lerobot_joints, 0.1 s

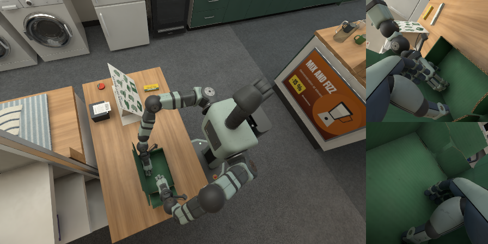R joints 99 10 26 83 -11 -15 -89, 490 -27 14, 5 1 -100, 7 100 1, 71, tips 13 -4 104, 18 79 106, 4 80 105, -11 81 102. L joints 132 7 -9 110 -49 -18 -84, 441 118 170, 7 -10 -99, -2 99 -11, 59, tips 12 -3 105, 18 -76 105, 3 -75 105, -11 -76 102. Torso joints 772. Base. Camera 452 197 1197, -23 -35 -91, -93 36 9
{"right_j1.pos": 99.1, "right_j2.pos": 9.6, "right_j3.pos": 25.7, "right_j4.pos": 83.2, "right_j5.pos": -11.3, "right_j6.pos": -15.0, "right_j7.pos": -89.5, "right_grip.pos": 88, "right_thumb_x.pos": 12.9, "right_thumb_y.pos": -3.7, "right_thumb_z.pos": 104.5, "right_index_x.pos": 18.0, "right_index_y.pos": 79.3, "right_index_z.pos": 105.6, "right_middle_x.pos": 3.8, "right_middle_y.pos": 80.4, "right_middle_z.pos": 104.8, "right_ring_x.pos": -10.6, "right_ring_y.pos": 81.4, "right_ring_z.pos": 102.2, "left_j1.pos": 131.6, "left_j2.pos": 6.8, "left_j3.pos": -9.4, "left_j4.pos": 109.9, "left_j5.pos": -48.8, "left_j6.pos": -18.4, "left_j7.pos": -83.7, "left_grip.pos": 74, "left_thumb_x.pos": 12.2, "left_thumb_y.pos": -3.5, "left_thumb_z.pos": 104.7, "left_index_x.pos": 17.6, "left_index_y.pos": -75.7, "left_index_z.pos": 105.4, "left_middle_x.pos": 2.9, "left_middle_y.pos": -75.2, "left_middle_z.pos": 105.4, "left_ring_x.pos": -10.9, "left_ring_y.pos": -75.8, "left_ring_z.pos": 102.4, "t1.pos": 772.3, "forward.pos": 0.0, "left.pos": 0.0, "turn_left.pos": 0.0}

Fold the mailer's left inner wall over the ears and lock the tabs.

{"right_j1.pos": 97.0, "right_j2.pos": 8.9, "right_j3.pos": 25.2, "right_j4.pos": 81.5, "right_j5.pos": -10.8, "right_j6.pos": -14.8, "right_j7.pos": -89.8, "right_grip.pos": 86, "right_thumb_x.pos": 12.8, "right_thumb_y.pos": -1.1, "right_thumb_z.pos": 104.6, "right_index_x.pos": 17.9, "right_index_y.pos": 80.3, "right_index_z.pos": 105.6, "right_middle_x.pos": 3.7, "right_middle_y.pos": 79.8, "right_middle_z.pos": 105.4, "right_ring_x.pos": -10.5, "right_ring_y.pos": 80.7, "right_ring_z.pos": 102.3, "left_j1.pos": 128.6, "left_j2.pos": 17.0, "left_j3.pos": -13.1, "left_j4.pos": 103.1, "left_j5.pos": -54.5, "left_j6.pos": -26.0, "left_j7.pos": -86.8, "left_grip.pos": 74, "left_thumb_x.pos": 12.3, "left_thumb_y.pos": -3.3, "left_thumb_z.pos": 104.7, "left_index_x.pos": 17.6, "left_index_y.pos": -75.5, "left_index_z.pos": 105.4, "left_middle_x.pos": 3.0, "left_middle_y.pos": -75.4, "left_middle_z.pos": 105.4, "left_ring_x.pos": -10.8, "left_ring_y.pos": -76.0, "left_ring_z.pos": 102.4, "t1.pos": 771.3, "forward.pos": 0.0, "left.pos": 0.0, "turn_left.pos": 0.0}
